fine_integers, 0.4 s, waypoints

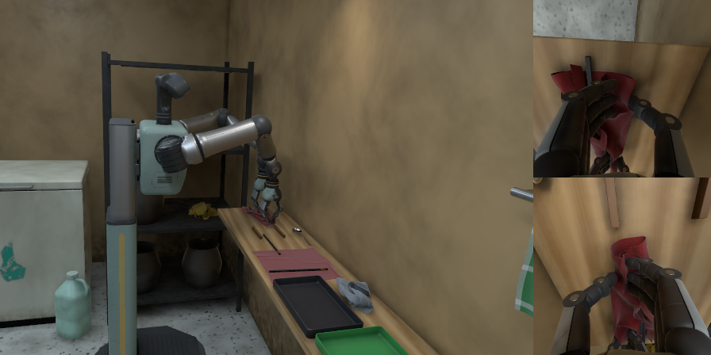R 544 13 29, 0 0 -100, -100 1 0, 13, tips 0 -16 145, 23 15 147, 0 14 147, -23 15 146. L 554 187 29, 1 -1 -100, 100 -2 1, 14, tips 0 17 145, 23 -15 147, 0 -15 147, -23 -15 147. Base. Camera -91 -1903 691, 29 93 -23, 96 -29 6
54387,1271,2940,-22075,22343,2,1315,0,-1638,14502,2303,1450,14676,0,1447,14689,-2303,1454,14639,55437,18731,2937,22318,21952,-6,1421,0,1663,14494,2303,-1529,14680,0,-1528,14677,-2303,-1488,14668,0,0,0

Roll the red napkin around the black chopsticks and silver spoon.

54403,1269,2929,-21971,22496,61,1972,0,-2008,14503,2303,1841,14676,0,1884,14689,-2303,1842,14640,55396,18693,3156,22307,21926,77,2117,0,2101,14495,2303,-1962,14680,0,-1962,14677,-2303,-1930,14669,5,1,0
